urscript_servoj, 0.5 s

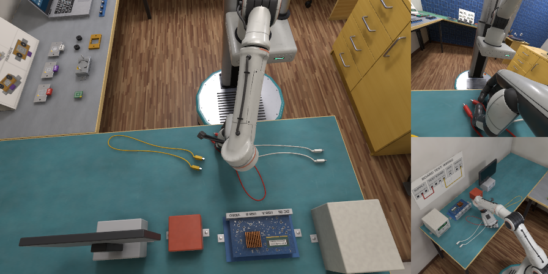R joints 14 54 67 -51 125 158, 555 -202 1, -16 -31 -94, -89 46 0, 0, tips 25 53 153, 26 79 155, 9 61 95, -14 58 86, -30 57 77. Torso joints 465. Base. Camera 961 -253 841, -44 -1 -90, 7 100 -4
servoj([0.2468, 0.9358, 1.1639, -0.8950, 2.1787, 2.7561])
rq_move(255)
set_thumb([0.025, 0.053, 0.153])
set_index([0.026, 0.079, 0.155])
set_middle([0.009, 0.061, 0.095])
set_ring([-0.014, 0.058, 0.086])
set_little([-0.030, 0.057, 0.077])
set_torso([0.465])
set_base([0.000, 0.000, 0.0000])

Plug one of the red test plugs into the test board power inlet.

servoj([0.1725, 0.8361, 1.1772, -1.0379, 2.2643, 2.5752])
rq_move(254)
set_thumb([0.026, 0.063, 0.149])
set_index([0.028, 0.069, 0.151])
set_middle([0.009, 0.063, 0.090])
set_ring([-0.014, 0.060, 0.080])
set_little([-0.030, 0.059, 0.073])
